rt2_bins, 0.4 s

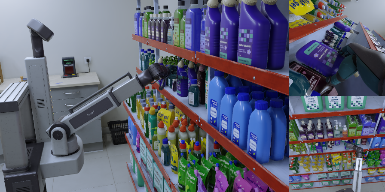R 741 -12 479, 97 6 -25, -7 100 -2, 83, tips 15 -1 123, 22 97 121, 5 96 123, -12 97 119, -28 100 99. Base. Camera 167 -1564 832, 21 94 -27, 97 -23 -4

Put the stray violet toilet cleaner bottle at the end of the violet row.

0 152 173 110 128 128 135 68 128 128 128 128 129 128 128 128 128 128 128 128 128 129 128 128 128 128
